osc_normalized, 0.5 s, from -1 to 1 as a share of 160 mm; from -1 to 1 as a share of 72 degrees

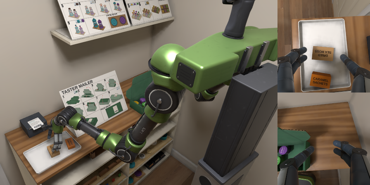R 692 -381 1013, 57 10 -82, 18 -98 0, 49, tips 0 -34 146, 12 33 147, -12 33 146. L 559 540 934, -1 38 -93, 100 2 0, 88, tips 0 53 146, 12 -52 147, -12 -52 146. Base. Camera -342 670 1845, 65 -51 -56, -58 -81 6

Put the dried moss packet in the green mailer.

[0.000, 0.000, 0.000, 0.000, 0.000, 0.000, 0.21, 0.000, 0.000, 0.000, 0.000, 0.000, 0.000, 0.000, 0.000, 0.000, 0.000, 0.014, -0.177, 0.000, 0.000, 0.000, -0.39, 0.000, 0.000, 0.000, 0.000, 0.000, 0.000, 0.000, 0.000, 0.000, 0.000, 0.000, 0.000]
